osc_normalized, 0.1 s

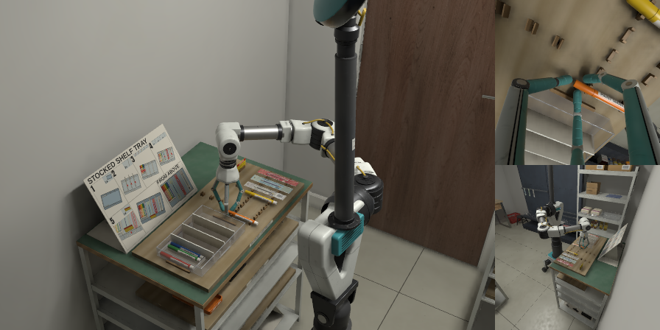R 555 -123 38, 0 5 -100, -99 -13 0, 22, tips 0 -17 199, 15 8 200, -15 8 200. Base. Camera -610 1147 1491, 52 -62 -59, -77 -64 0

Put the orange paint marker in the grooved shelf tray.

[0.000, 0.000, 0.000, 0.000, 0.000, 0.000, 0.80, 0.000, 0.013, 0.000, -0.022, -0.010, -0.006, 0.016, -0.010, -0.006, 0.000, 0.000, 0.000]
